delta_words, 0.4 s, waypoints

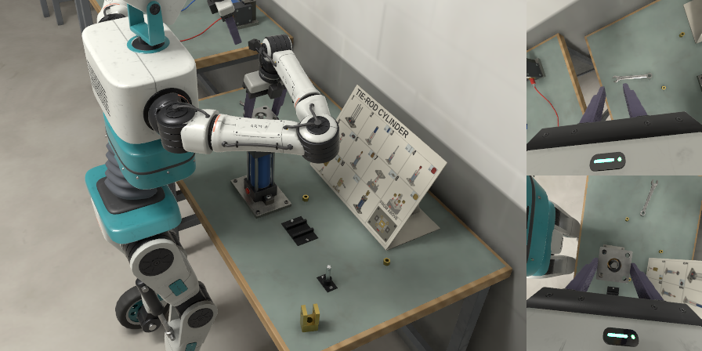R 2 977 1399, -14 95 28, 89 0 46, 75. L -85 969 1840, 24 94 24, 28 17 -94, 42. Base. Camera 1278, 0 65 76, 100 -1 0

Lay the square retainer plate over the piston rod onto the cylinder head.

R down 38 away 1 close 10 L right 0 B500500500
